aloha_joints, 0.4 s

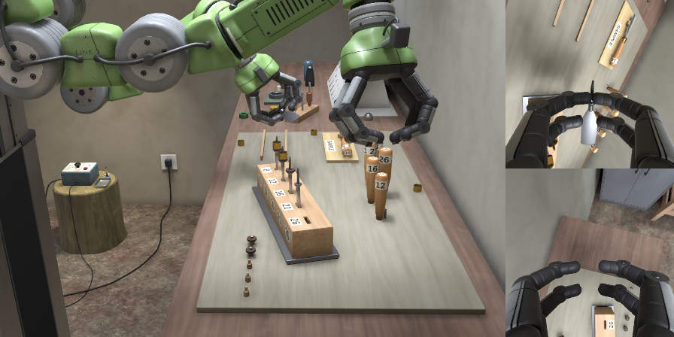R joints -4 10 69 41 95 146 -82, 592 -269 271, 11 -41 -91, -96 -26 0, 23, tips 18 -19 130, 18 19 131, -18 19 131, -18 -20 131. L joints 0 -32 36 118 135 109 -12, 453 235 160, 53 16 -83, 75 38 54, 0, tips 18 10 130, 18 -6 131, -18 -17 130, -18 17 131. Torso joints 800. Base. Camera 472 -993 535, -7 92 -38, 100 6 -3
[-0.008, -0.552, 0.629, 2.056, 2.364, 1.908, -0.213, 0.00, 0.018, 0.010, 0.130, 0.018, -0.006, 0.131, -0.018, -0.017, 0.130, -0.018, 0.017, 0.131, -0.063, 0.166, 1.204, 0.713, 1.661, 2.546, -1.425, 0.18, 0.018, -0.019, 0.130, 0.018, 0.019, 0.131, -0.018, 0.019, 0.131, -0.018, -0.020, 0.131, 0.800, 0.000, 0.000, 0.000]

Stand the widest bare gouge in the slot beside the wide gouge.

[-0.438, -0.601, 0.578, 2.112, 2.112, 1.669, -0.195, 0.00, 0.018, 0.005, 0.127, 0.018, 0.003, 0.126, -0.018, -0.008, 0.126, -0.018, 0.008, 0.126, -0.063, 0.167, 1.202, 0.714, 1.662, 2.545, -1.424, 0.18, 0.018, -0.019, 0.131, 0.018, 0.019, 0.131, -0.018, 0.019, 0.130, -0.018, -0.019, 0.131, 0.800, 0.000, 0.000, 0.000]
